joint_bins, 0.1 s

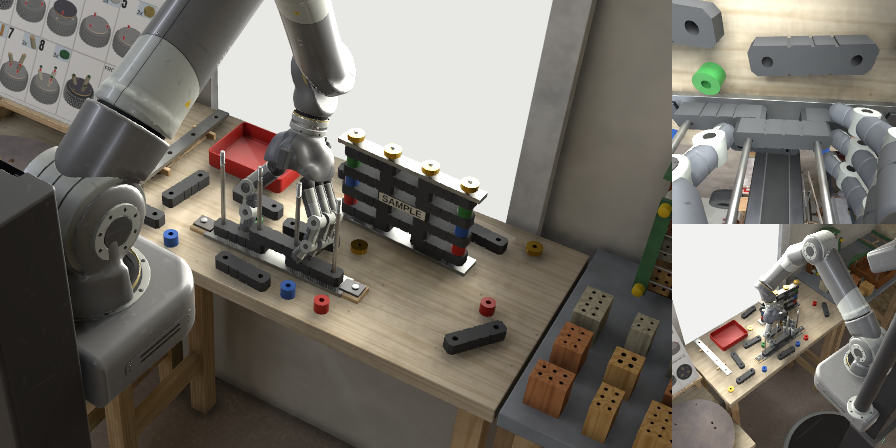R joints 3 49 9 100 -26 66 79, 496 30 893, -42 -3 -91, 7 -100 0, 99, tips 0 -63 176, 30 54 178, 0 59 178, -30 54 178. Torso joints 847. Base. Camera -554 -716 1975, 66 40 -63, 56 -83 6

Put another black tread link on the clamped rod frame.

128 128 128 128 128 128 128 139 128 127 128 128 128 128 128 130 128 128 128 128 128 128 128 128
